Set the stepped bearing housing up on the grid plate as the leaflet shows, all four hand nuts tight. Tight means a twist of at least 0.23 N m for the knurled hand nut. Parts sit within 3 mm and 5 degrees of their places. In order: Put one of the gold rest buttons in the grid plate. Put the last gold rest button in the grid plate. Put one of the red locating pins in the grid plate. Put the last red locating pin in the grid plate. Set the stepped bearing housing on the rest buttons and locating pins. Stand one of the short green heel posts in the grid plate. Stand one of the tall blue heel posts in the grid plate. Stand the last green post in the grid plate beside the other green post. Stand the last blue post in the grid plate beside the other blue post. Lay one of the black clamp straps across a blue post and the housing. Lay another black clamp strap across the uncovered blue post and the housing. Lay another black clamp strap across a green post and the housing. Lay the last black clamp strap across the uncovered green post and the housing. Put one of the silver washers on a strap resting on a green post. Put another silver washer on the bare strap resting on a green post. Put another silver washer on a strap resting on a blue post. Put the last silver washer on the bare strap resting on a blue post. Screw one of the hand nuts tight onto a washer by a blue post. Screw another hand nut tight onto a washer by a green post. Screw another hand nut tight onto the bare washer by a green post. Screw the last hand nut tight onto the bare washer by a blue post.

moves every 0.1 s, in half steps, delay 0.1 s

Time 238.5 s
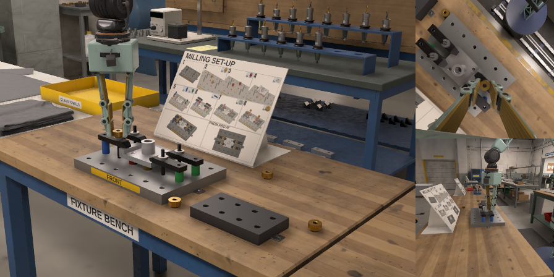C518 R439613622501600500401501512030e393444554

hold
R500500500500522502500
R500500500500540502500
R500500500500532500500
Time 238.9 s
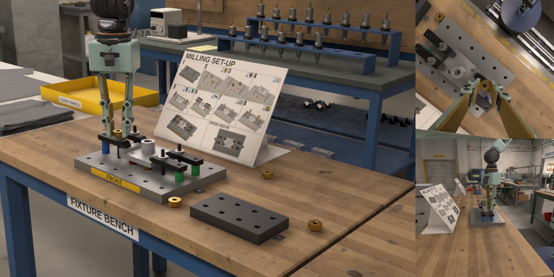C518 R439613622500600500402500521030e393444554

hold
hold
hold
hold
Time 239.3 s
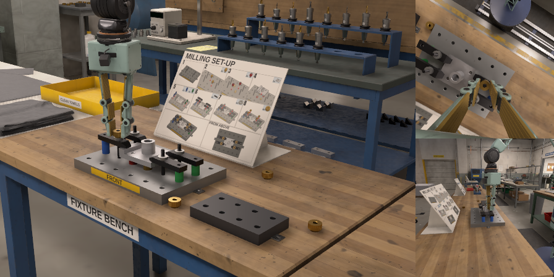C518 R439613622500600500406500534030e393444554

hold
hold
R500502500
hold
hold
R500502500500500500510
R500502500500500500508
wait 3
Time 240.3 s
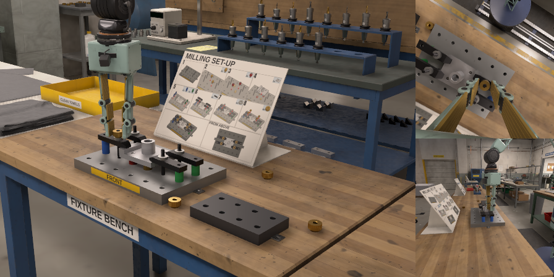C518 R439613622500600500406500534038e394444554

hold
R500500500500482500500
R500500500500450500500
R500500500500428500500
R500500500500420500500
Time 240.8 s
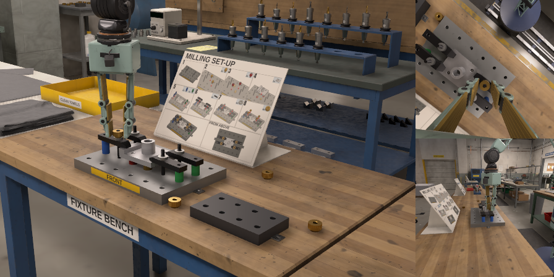C518 R439613622500600500401500510038e394444554

R500498500500418500500
R500500500500418500500
R500500500500420500500
R500500500500442500500
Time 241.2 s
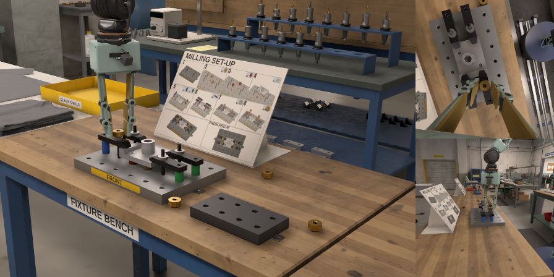C518 R439613622500600500413500451038e394444554

R500500500500474500500
hold
R500500500500500500462
hold
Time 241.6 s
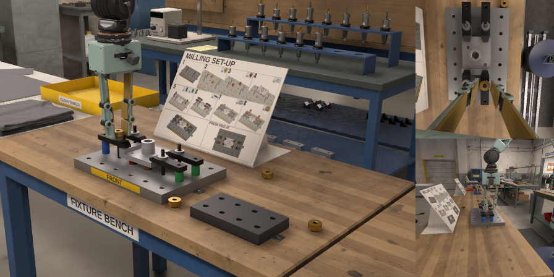C518 R439613622500600500424500436038e394444554

hold
hold
hold
R500500500500514500500
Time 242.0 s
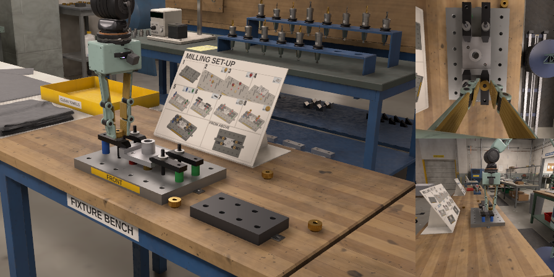C518 R439613622500600500424500435030e393444554

R500500500500534500500
R500500500500536500500
hold
R500500500500504500500
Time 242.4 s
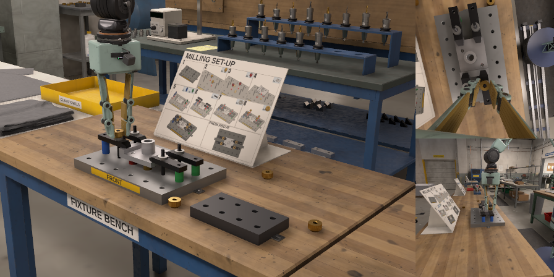C518 R439613622500600500413500451030e393444554

hold
R500500500500500500510
R500500500500500500509
hold
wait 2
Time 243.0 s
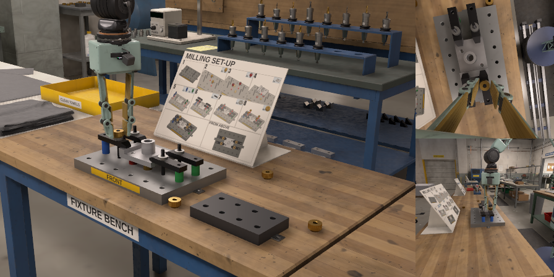C518 R439613622500600500413500451039e393444554

hold
R500488500
R504472499500498500510
R521458497500490500500
R541456493500482500500
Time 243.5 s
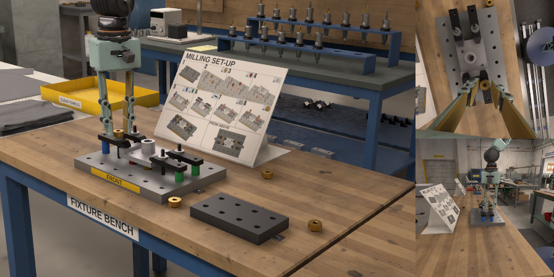C518 R439610622500600500413500451039e393442552

R562472490500472502500
R575488487498466501500
R583500487498462500500
R586502485500462498500
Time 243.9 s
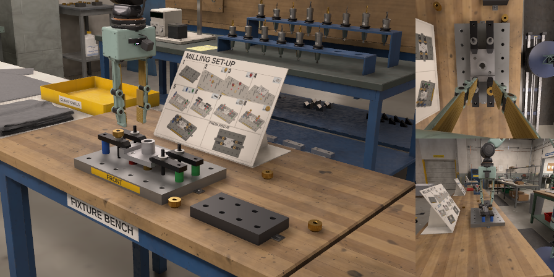C518 R449604620500600500422500438049e398442549

R584500485500462498500
R585502487500462498500
R583502487500462498500
R583502487500462498500
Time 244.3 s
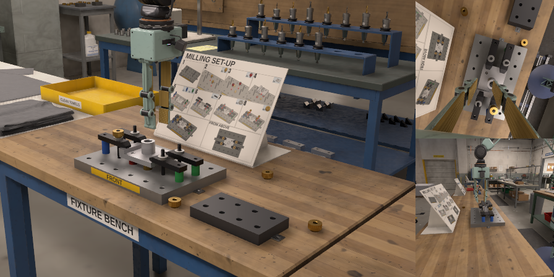C518 R469604617499600500446499416049e408447547

R581502486500462498500
R583502487501462496500
R584502485501462496500
R583502487501462496500
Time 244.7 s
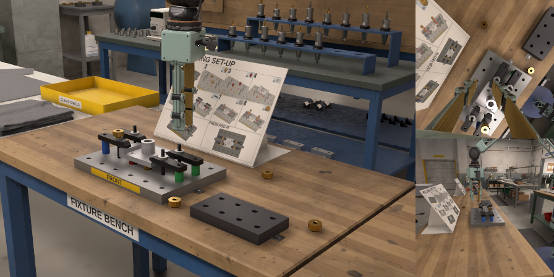C518 R486604614499600500472499404049e418454545

R583504487500462498500
R583504487500464498500
R583508487501464496500
R581510486501462496500
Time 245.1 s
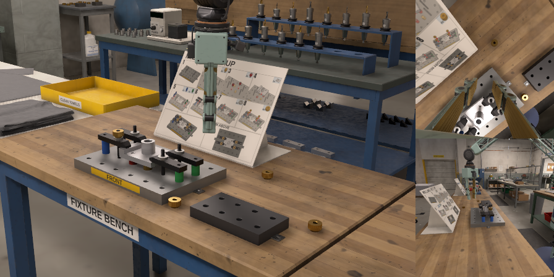C518 R504605611498600500500500400049e428462544

R583514487501462496500
R583520487500462498500
R583526487500462498500
R583534487501462496500
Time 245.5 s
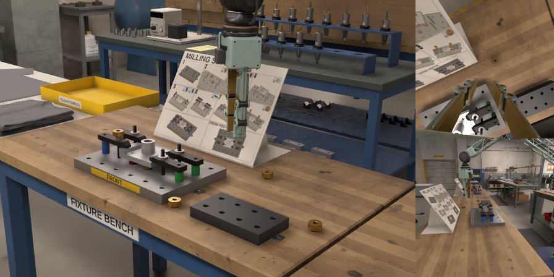C518 R522607608499600499529500404049e439473542

R579548488501466496500
R568560489503470497500
R546568494503478497500
R526562496501488496500
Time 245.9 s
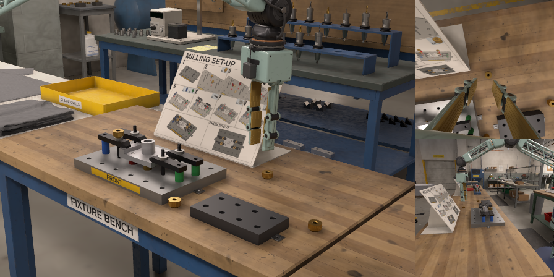C518 R537614605498600499551500414049e450489542

R510544500
R502528500
R498510501
hold
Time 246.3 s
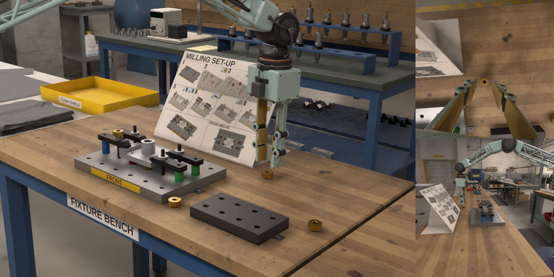C518 R542626604499600499558500418049e453496543

hold
R500500500
hold
hold
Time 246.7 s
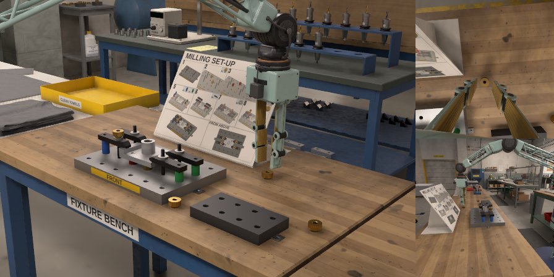C518 R542627604500600500557500418049e453495543

hold
R500510500
R500520500
R500534500
R500538500
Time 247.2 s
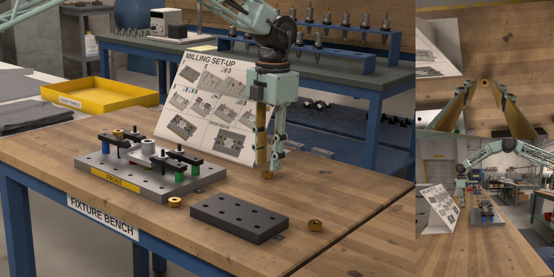C518 R542629604500600500557500418049e453496543

R500532500
R500520500
hold
R500502500
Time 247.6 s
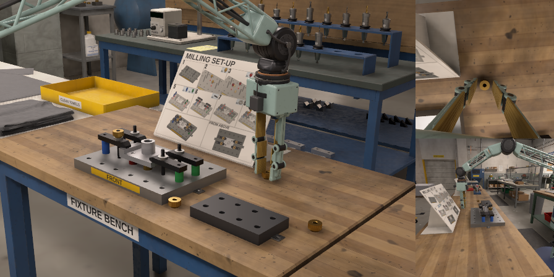C518 R542635604500600499557500418049e454500544

hold
R500500500500500500460
R500500500500500500460
R500500500500500500460
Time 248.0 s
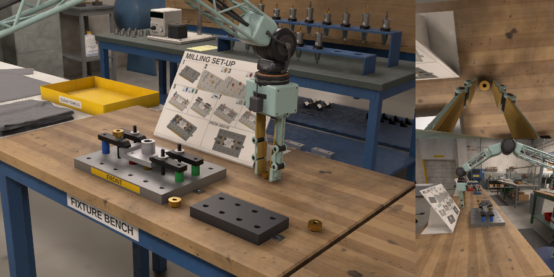C518 R542636604500600500557500418042e454500544

R500500500500500500465
hold
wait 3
R500486500
R498470500500498500500
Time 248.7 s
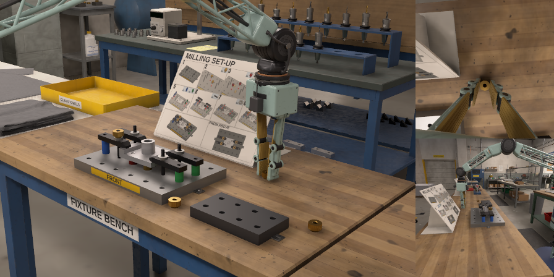C518 R542636604500600500557500418030e454500544

R488444499500490500500
R477428501500482500500
R463428500500474500500
R455442498500468502500
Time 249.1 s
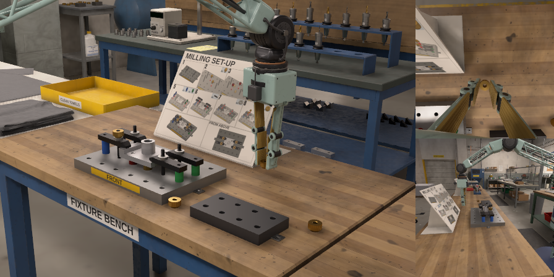C518 R539626604501600500563500422030e451491542

R453458497497464503500
R453466497497462503500
R453476499498462501500
R451480499500462502500
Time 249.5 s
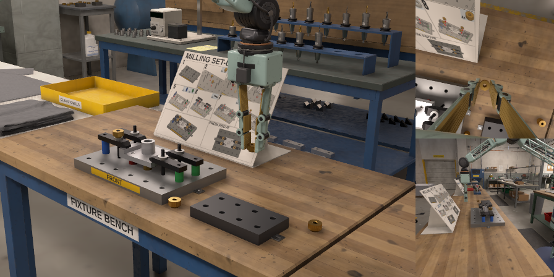C518 R530615604501600500581499441030e444478541

R451482499500464502500
R451486497499464504500
R453488497499464504500
R453490497498462501500
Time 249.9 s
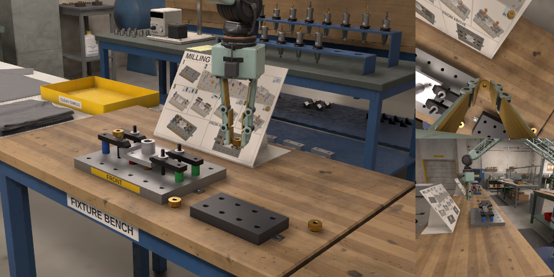C518 R519612604501600501594499466030e437469540

R451490499498462501500
R451492499500464502500
R451492499500464502500
R451490497500464502500
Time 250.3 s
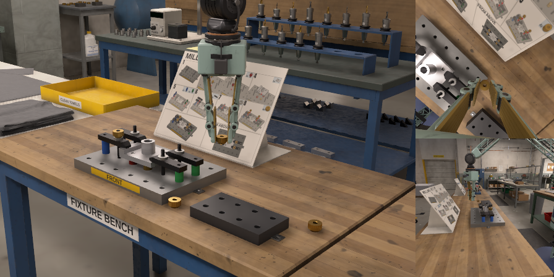C518 R509610603501600500600499493030e431462540

R453492499500464502500
R453494499500462502500
R451494499498462501500
R451492497498464501500
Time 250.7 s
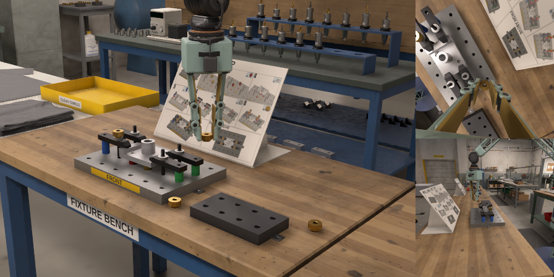C518 R499609603501600501598499521030e425456540

R453492497500464502500
R453492497499464504500
R457492498500468502500
R465494500500474502500
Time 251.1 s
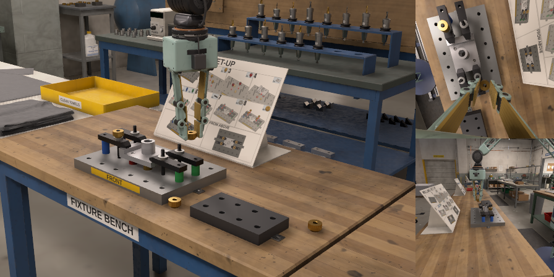C518 R490607603501600501590499544030e419450539

R476496498500482502500
R484498500500486502500
R490502500
R496508499500498502500
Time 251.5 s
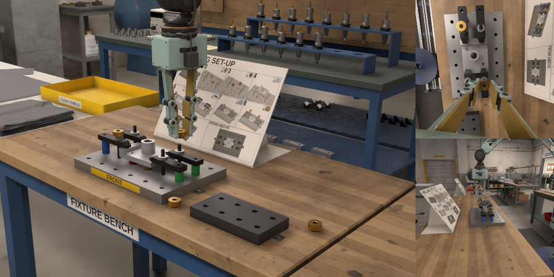C518 R483606603501600500581499559030e416447539

R500508500
R500502500
hold
hold
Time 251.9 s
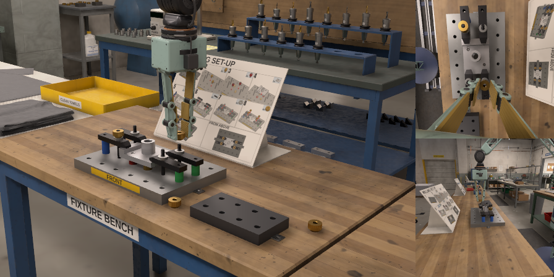C518 R482608603499600500579500561030e416448540

hold
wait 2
R500508500
R500516502
R500524502
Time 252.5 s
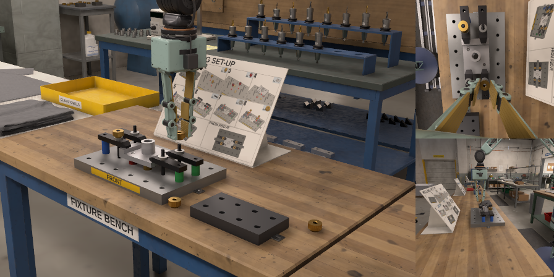C518 R482608603500600500579500561030e416448540

R500526500
R500526500
R500522500
R500512500500500498500
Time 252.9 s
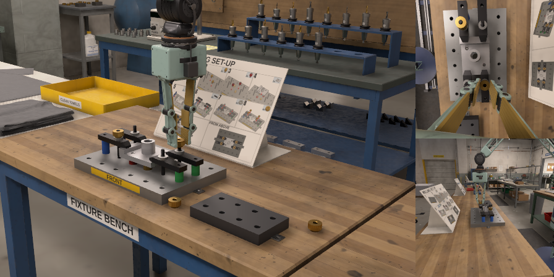C518 R482613603499600500579500561030e418451542

hold
R500502500
hold
R500502500500506500500
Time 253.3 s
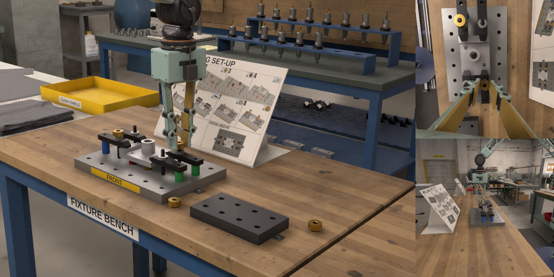C518 R482615603500600500579500561030e418451542

R500502500500534500500
R500502500500564500500
R500502500500578500500
R500502500500582500500
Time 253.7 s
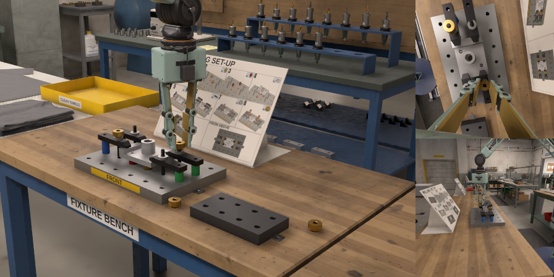C518 R482615603500600500588500547030e418451542

R500502500500582500500
R500502500500582500500
R500502500500582500500
R500502500500582500500
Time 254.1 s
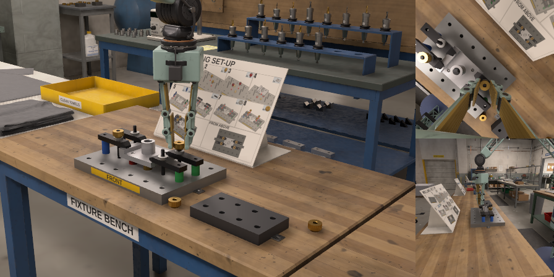C518 R482615603500600500598500481030e418452542

R500502500500582500500
R500502500500582500500
R500502500500582500500
R500502500500582500500
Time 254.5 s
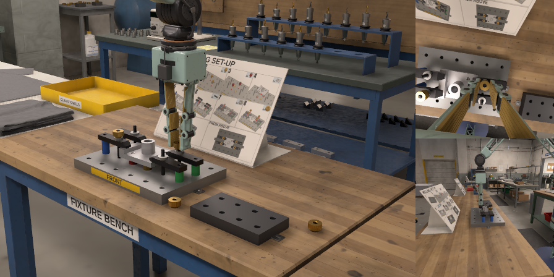C518 R482615603500600500570500428030e418452542

R500502500500582500500
R500502500500582500500
R500502500500582500500
R500502500500582500500
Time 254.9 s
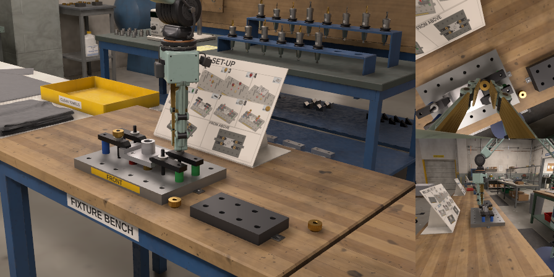C518 R482615603500600500517500401030e418452542

R500502500500582500500
R500502500500582500500
R500502500500584500500
R500502500500582500500
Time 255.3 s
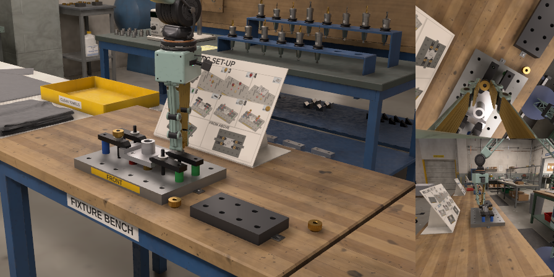C518 R482615603500600500464500407030e418452542

R500502500500582500500
R500502500500582500500
R500502500500582500500
R500502500500582500500
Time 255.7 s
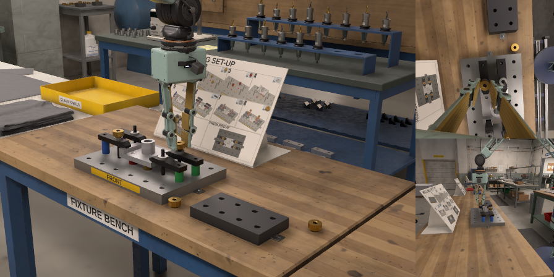C518 R482615603500600500417500444030e418452542

R500502500500582500500
R500502500500582500500
R500502500500582500500
R500502500500582500500
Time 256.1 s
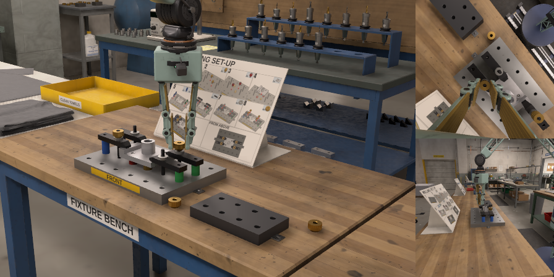C518 R482615603500600500400500509030e418452542

R500502500500568500500
R500502500500536500500
hold
hold
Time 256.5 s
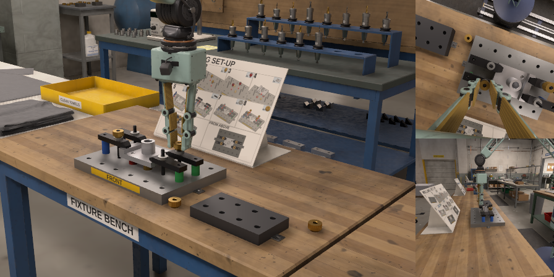C518 R482615603500600500414500551030e418452542

R500502500500500500510
R500502500500500500508
hold
hold
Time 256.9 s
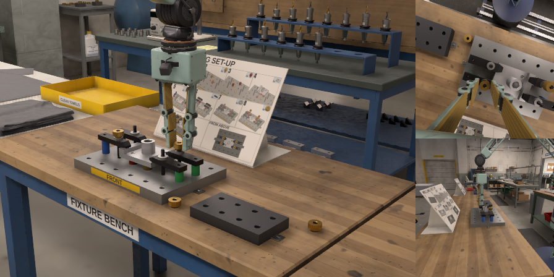C518 R482615603500600500415500552038e418452542

R500500500500496500500
R500500500500470500500
R500500500500438500500
R500500500500422500500
